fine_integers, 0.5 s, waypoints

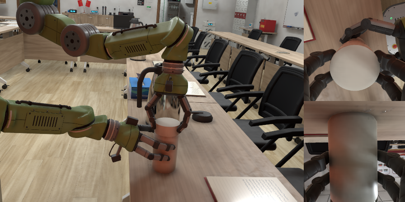R 479 -47 72, 95 9 -31, -9 100 0, 60, tips 18 -39 146, 18 37 146, -18 36 146, -18 -40 146. L 482 -48 137, -2 -12 -99, -97 26 -1, 55, tips 19 36 146, 18 -35 146, -18 -35 146, -18 36 146. Camera 348 -845 465, 10 95 -31, 99 -8 7
47930,-4725,7176,-889,18831,607,5988,1842,-3916,14608,1842,3673,14644,-1842,3559,14617,-1842,-4044,14615,48194,-4787,13750,18548,-24205,1217,5475,1865,3589,14600,1842,-3485,14614,-1842,-3468,14620,-1842,3570,14593

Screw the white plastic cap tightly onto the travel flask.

47937,-4713,7206,-883,18829,641,4509,1840,-642,13622,1842,-838,12846,-1842,-944,12816,-1842,545,13018,48191,-4755,13463,4811,-29944,346,4019,1826,692,13674,2042,809,13016,-1642,822,12929,-1642,-627,13005
